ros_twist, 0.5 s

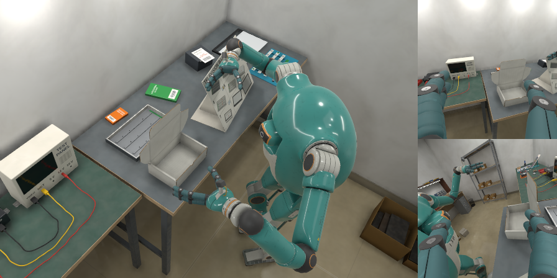R 314 -229 305, 31 92 -23, 87 -38 -33, 126, tips 0 -75 146, 12 74 147, -12 74 147. L 498 302 390, 59 -78 -21, -80 -59 -9, 126, tips 0 75 145, 12 -74 147, -12 -74 147. Base. Camera 622 959 1386, -15 -63 -76, -99 12 9

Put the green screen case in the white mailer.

right_twist: {linear: {x: 0.088, y: -0.054, z: 0.072}, angular: {x: -0.23, y: -0.19, z: -0.45}}
right_gripper: {position: 0.111}
right_thumb: {thumb_x: 0.000, thumb_y: 0.018, thumb_z: 0.003}
right_index: {index_x: 0.000, index_y: -0.019, index_z: 0.000}
right_middle: {middle_x: 0.000, middle_y: -0.019, middle_z: 0.000}
left_twist: {linear: {x: 0.000, y: 0.000, z: -0.001}, angular: {x: 0.00, y: 0.00, z: 0.00}}
left_gripper: {position: 0.126}
left_thumb: {thumb_x: 0.000, thumb_y: 0.000, thumb_z: 0.000}
left_index: {index_x: 0.000, index_y: 0.000, index_z: 0.000}
left_middle: {middle_x: 0.000, middle_y: 0.000, middle_z: 0.000}
cmd_vel: {linear: {x: 0.000, y: 0.000}, angular: {z: 0.000}}
